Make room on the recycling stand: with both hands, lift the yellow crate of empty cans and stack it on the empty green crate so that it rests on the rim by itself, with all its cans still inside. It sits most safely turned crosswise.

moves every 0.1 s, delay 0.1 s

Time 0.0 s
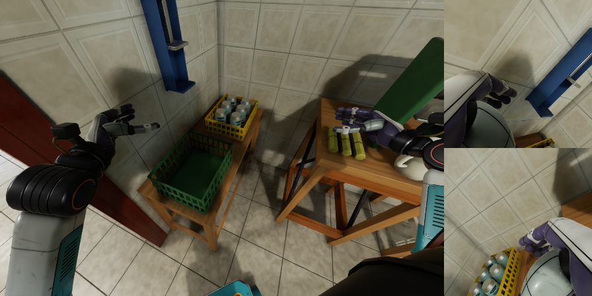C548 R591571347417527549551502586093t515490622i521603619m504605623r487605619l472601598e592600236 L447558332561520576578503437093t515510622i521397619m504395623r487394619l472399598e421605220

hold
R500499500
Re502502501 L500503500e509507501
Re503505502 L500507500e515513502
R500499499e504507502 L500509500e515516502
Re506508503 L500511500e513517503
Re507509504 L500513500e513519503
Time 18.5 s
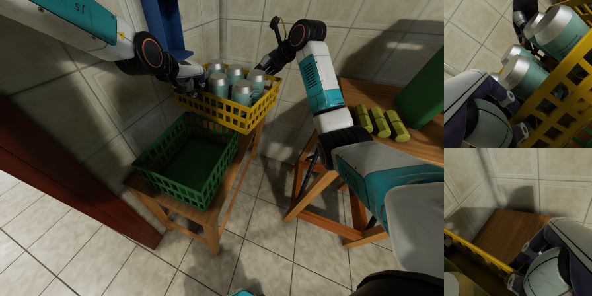C548 R529562406430572506530522593000t515539622i520553621m503553622r487551620l472552606e575569314 L479562367502594535441529425000t517457621i523442622m503443623r488442619l473445607e433477276

R489498484499497501500 L490499479500497499500e490491489
R488498482499497501500 L489499478501497499500
R486498481500497501500 L487499476501497499500
R486498481500496501500 L487499475501497499500e485492485
R486498480499496501500 L487499474501497499500m502515492e481495485
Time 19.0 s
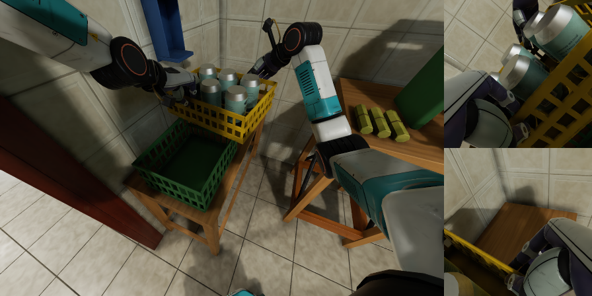C548 R522562396430572503526522594000t515539622i520553621m503553622r487551620l472552606e575574312 L473562356501594535445529422000t516457621i523442622m503443623r488442619l473445607e429471269

R485498479499497501500 L487499473500497499500e479496484
R484497478499497501500 L486498472500497499500e477498483
R483498476499496501500 L485499470501497499500e475499481
R481498475499496501500 L483500468501496499500i497522491m504516491e473500479
R480498473499496501500 L483500466501496500500e470503477
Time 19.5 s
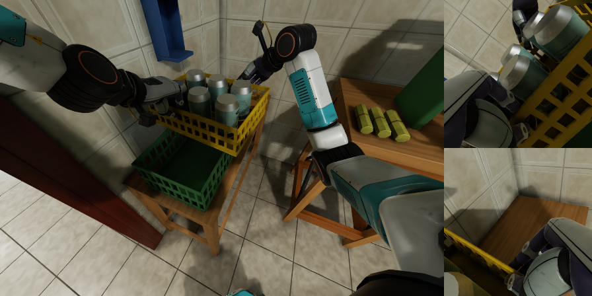C548 R512562384430572499521522595000t515539622i520553621m503553622r487551620l472552606e574578309 L466562341499594535449530419000t516457621i523442622m501443623r488442619l473445607e419468259

R479498472499496501500 L482500465500496500500e467506475
R478498472499495501500 L482500465500496499500t505463474i500520492l501501500e465509473
R478498472499495501500 L482500465501496499500e464513471
R480500473499496501500 L483502467501496499500e464518472
R485506480499497501500 L487508475500497499500i495523490l500501500e468524481
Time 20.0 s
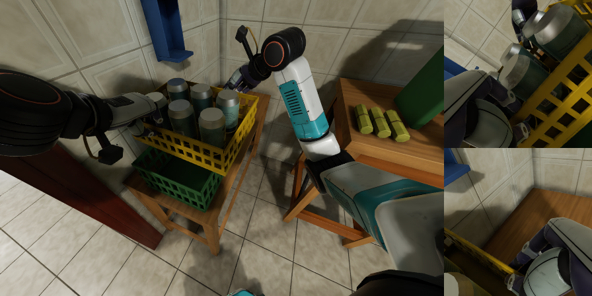C548 R500562368431572494514522597000t515539622i520553621m503554622r487551620l472552606e571582306 L457563322496594535455529416000t517457621i526443622m502443623r488442619l473445607e402470246

R491512488499498501500 L493514484500498499500e474527493
R497515495t504542471m502489495 L497515493e482525501
R500511499 L499512497i499521492l501500500e487521503
R501508500 L499509499i500520493m503517491e489518502
R501506501m500488494 L499507500e491516502
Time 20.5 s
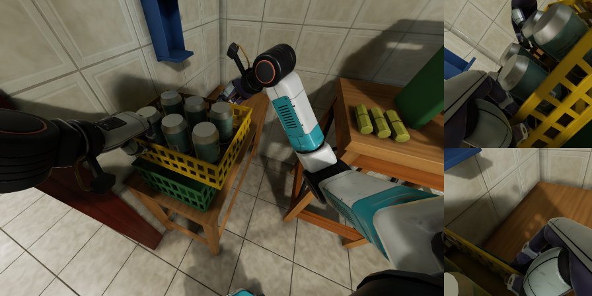C548 R496569364431572493512522597000t515539622i520553621m505554623r487551620l472552606e570587302 L454570316496594534457529415000t515457621i519442622m502443623r488442619l472445607e391481242

R501503501
R501501500499499501500 L500504499
Rm503490495
Li499521492m502516492l501502500
Rt502533480i499483492m502493496r501497499 L499505499t503470482i499516494m501512494r501505498
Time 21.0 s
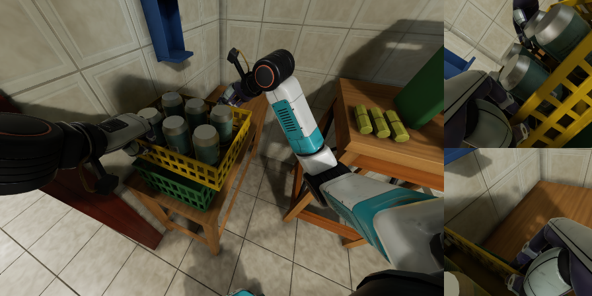C548 R496571364431572493512522597000t514539622i520553621m503554623r487551620l472552606e570588301 L454571317495594534457529415000t515457621i521441622m503443623r488442619l472444607e390484243

Rt500512495i500494498m498497499r500499500 Lt500489495i499506498m501504498r500502499l500501500
Rt499500500i499500500m498500500r500501500 Lt500501500i499500500m502500500r500499500l500499500
R500499500t499499500i498500500l500501500 Li500499500m501500500
Ri499501500m499501499r500501500l500502500 Lt500501500m501500500r500499500l500499500
Rt500500499r500501500 Li499500500m501499500l500498500
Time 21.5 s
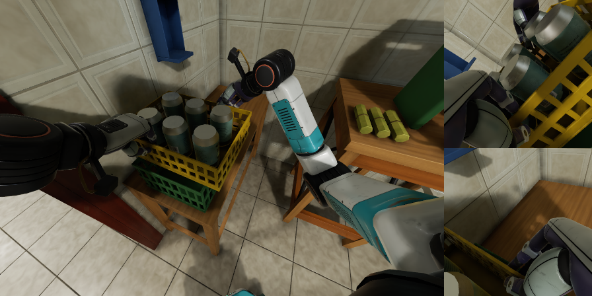C548 R496571364430571492512522597004t514536622i520555621m502555623r487553620l472552606e570588301 L454571317495593535457530415004t515459621i521439623m503441623r488440619l472444607e389485243

Rt500498499i500503501m499503500r500503500l500504501 Lt500502499i500499500m501497499r500497500l500497500
Rt500495499i500507501m500507500r500510500l500508501 Lt500509500i500495500m500493499r500494500l500493500
Rt501492500i501511502m501510501r501509500l500512501 L500504499t500514500i501490500m500491499r500490500l501488500
Rt501491500i501511501m501511500r501511500l500513500 Lt500514501i501486499m500489500r500489500l502484500
Rt501491500i501511500m502511500r501511499l499513500 Lt500511501i500490500m501491500r500490500l502484499
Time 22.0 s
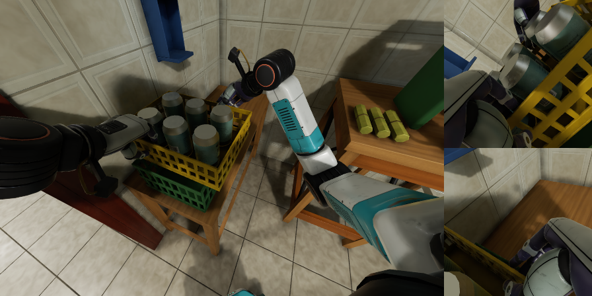C548 R496571364430571492511523597018t515530622i520564623m501563623r487562620l472563608e570588301 L454571316496594535457530415022t515469621i521431623m503433622r487432619l472435608e389485243

Rm502508500l501508500 L501501500500500500500i500496500m501495500r500494500l501493500
Rr500507500 Li500502500m500499500r500498500l499498500
Ri500501500 Li500503500r500501500
R501499500l500502500 L500498500i500503500r500503500
R503493499 L500492499l500501500e499498494
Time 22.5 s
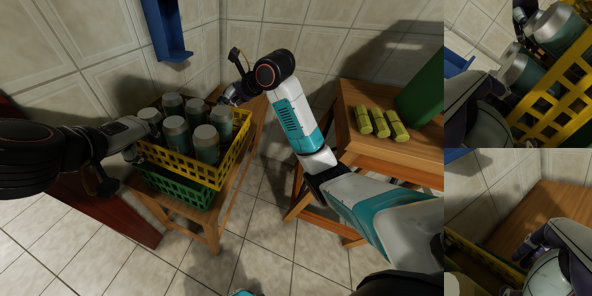C548 R496571364430571491511523597035t515523621i521573623m504573623r488573620l473573608e570588301 L454572316496594535457530415036t515477622i521426623m504427623r487425619l472424608e388486243

R506485497 L501484499e497496489
R510477495 L503475498e498492485
R513470495 L504467499e499489482
R515465494e508482514 L507463501501500499500e499491484
R516463495e521472514 L510461504502500499500e498495488
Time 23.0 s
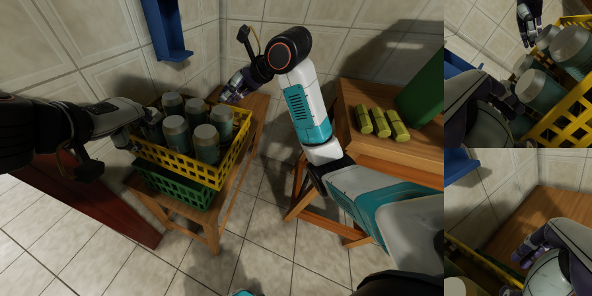C548 R501559362430571492511523597035t515523621i521572623m504573623r488573620l472575608e572584305 L455559316496594535457530415035t515478622i521428623m504427623r487427619l472425608e388482236

R516465496500499501500e529467513 L512464506503500499500e498500495
R514470497e524473509 L513469508504499498500e498503501
R510478498501500501500e518479506 L511477508504499498500e501501504
R507484498e516483503 L508484506503500498500
R504491499e510489501 L505491503
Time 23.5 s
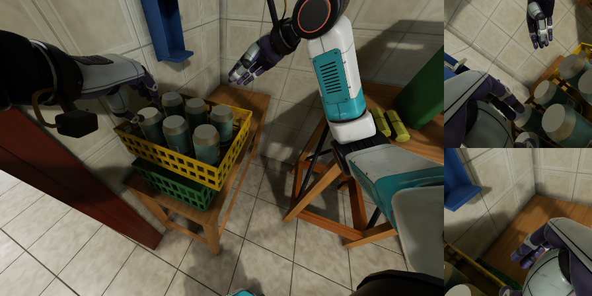C548 R508543360429570492511522597035t515523621i521572623m504573623r488573620l472575608e583569311 L461542320499591541459537416035t515478622i521428623m504427623r487427619l472425608e388481234

hold
hold
hold
hold
R500499499
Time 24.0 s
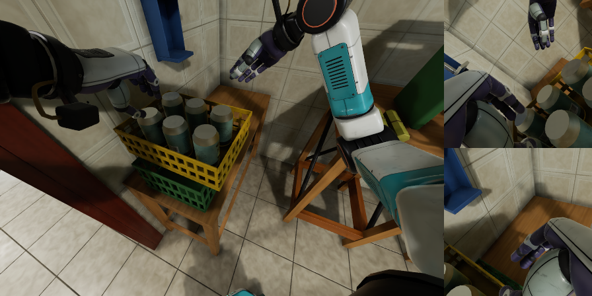C548 R509542360429570492511522597035t515523621i521572623m504573623r488573620l472575608e586566311 L462541321499591541459538417035t515478622i521428623m504427623r487427619l472425608e388481235

hold
hold
hold
hold
hold
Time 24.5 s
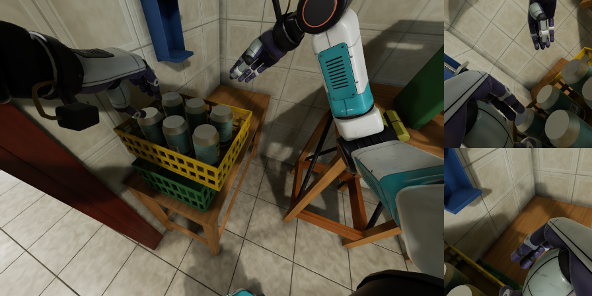C548 R509542360429570492511522597035t515523621i521572623m504573623r488573620l472575608e586566311 L462541321499591541459538417035t515478622i521428623m504427623r487427619l472425608e388481235

done
